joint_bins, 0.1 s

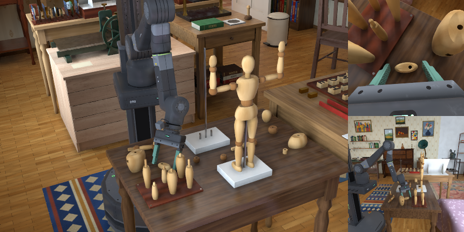R joints -5 63 101 -100 22 146, 614 -22 757, 36 -34 -87, -69 -72 0, 80. Torso joints 466. Base. Camera 1894 -256 1638, -87 19 -46, 24 97 -5

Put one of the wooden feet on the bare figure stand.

128 128 128 128 128 128 125 128 128 128 128
